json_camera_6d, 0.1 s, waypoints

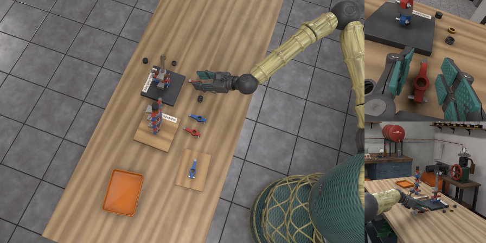R 78 -184 1496, -83 -13 55, 37 -86 35, 47. Camera 1364, 4 -37 -93
{"arm": {"position": [0.078, -0.184, 1.496], "rotation": [-0.428, -0.494, -0.757, 0.369, -0.860, 0.352], "gripper": 0.047}}

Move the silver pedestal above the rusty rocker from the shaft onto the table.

{"arm": {"position": [0.054, -0.194, 1.439], "rotation": [-0.435, -0.490, -0.755, 0.366, -0.863, 0.349], "gripper": 0.061}}
